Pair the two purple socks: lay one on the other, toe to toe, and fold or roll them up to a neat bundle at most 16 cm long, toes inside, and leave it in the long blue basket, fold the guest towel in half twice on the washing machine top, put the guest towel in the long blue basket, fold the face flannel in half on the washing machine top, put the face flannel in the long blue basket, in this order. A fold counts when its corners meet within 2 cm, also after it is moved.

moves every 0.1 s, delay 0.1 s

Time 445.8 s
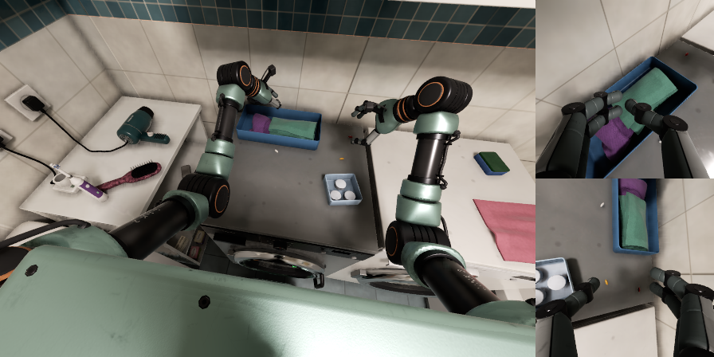C557 R574604366469581550514452587069t500456646i512543646m488543647e584605274 L509607406548567556563518425002t500509643i512489645m488490645e465597300 E509557

R516491486 L505493508498484490500
R516490486502499500500 L505492508498484490500
R516490485502499499500 L505493507498484490500
R516490485502500499500 L505492508498484490500
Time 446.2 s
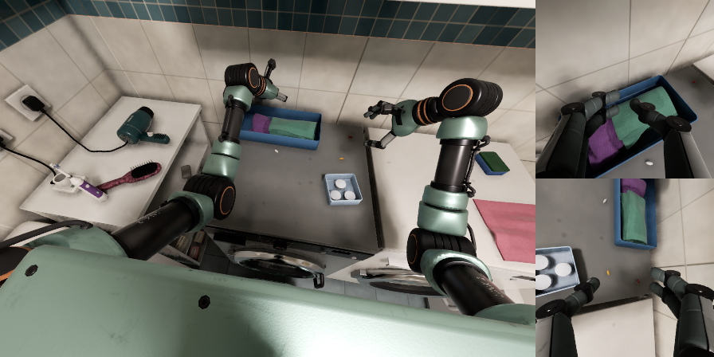C557 R581600360468580551513450586069t500456646i512543646m488543647e594604269 L511605410543563565581504442013t500516645i512485646m488485647e469596299 E509557

R515491486502500500500 L505493507498485491500
R509494492 L502495504499491495500
L500498501
R498499499
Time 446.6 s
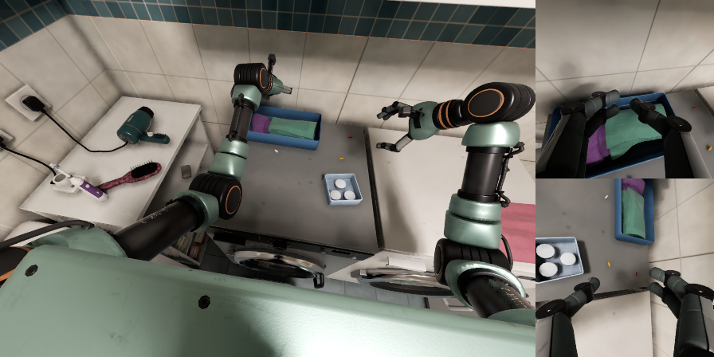C557 R587597356468578553512448584069t500456646i512543646m488543647e603602263 L513602413537560571591493459013t500516645i512485647m488485647e472595299 E509557

L498499499500500499500
hold
L499499498500500500500
hold
